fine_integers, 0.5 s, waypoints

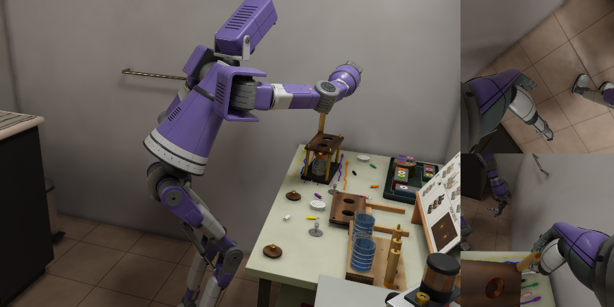R 573 33 1018, 0 -1 -100, -32 95 -1, 17, tips 15 28 124, 24 61 125, 6 58 125, -10 42 56. L 17 366 485, -53 -61 -59, -30 -52 80, 96, tips 15 12 123, 21 -106 124, 4 -106 125, -13 -107 122. Base. Camera -553 -1482 1512, 38 85 -37, 92 -39 5
57321,3283,101763,-5012,31008,-128,1652,1512,2785,12435,2395,6076,12543,605,5797,12540,-997,4223,5593,1716,36564,48488,21444,-6680,-4593,9600,1503,1201,12308,2110,-10568,12423,396,-10622,12529,-1254,-10690,12154,0,0,0

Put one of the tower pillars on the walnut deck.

57505,3205,101563,6886,30701,-111,165,1623,4558,11932,2179,5121,12243,550,5011,12221,-992,4143,5640,1701,36577,48566,21418,-6698,-4561,9600,1503,1200,12308,2110,-10567,12423,396,-10621,12530,-1254,-10690,12154,-11,-26,-7
